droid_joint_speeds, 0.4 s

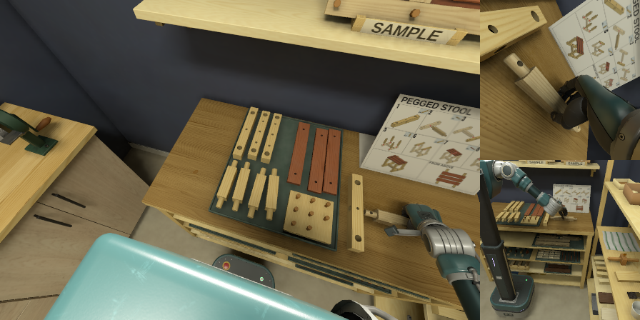R joints -17 52 0 94 23 -39 10, 435 -490 892, 3 -37 -93, 100 5 2, 32, tips 15 24 124, 21 71 126, 4 71 125, -13 67 122, -28 68 109. Torso joints 878. Base. Head 18 60. Camera 115 14 1583, 48 16 -86, 31 -95 0

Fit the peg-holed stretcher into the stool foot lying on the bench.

[0.00, -0.03, 0.00, 0.03, -0.03, -0.02, 0.01, 0.82, 0.000, 0.000, 0.000, 0.000, 0.000, 0.000, 0.000, 0.000, 0.000, 0.000, 0.000, 0.000, 0.000, 0.000, 0.000, 0.000, 0.000, 0.000, 0.000, 0.00, 0.00]
